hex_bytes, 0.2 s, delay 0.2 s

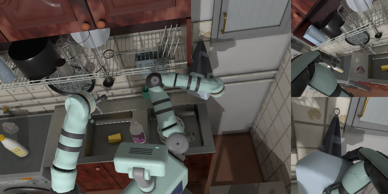R 155 1115 845, -45 83 32, 51 -5 86, 62, tips 13 5 104, 18 79 106, 3 79 105. L -347 779 482, 0 100 0, 73 0 -68, 81, tips 13 10 103, 18 -89 104, 3 -89 105. Camera 2485, -12 82 57, 99 14 0

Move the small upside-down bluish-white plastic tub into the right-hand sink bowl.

7D381BA6B6C88198F56BA8008008008008008008008008008037FB801800800800000800800800800800800800800800
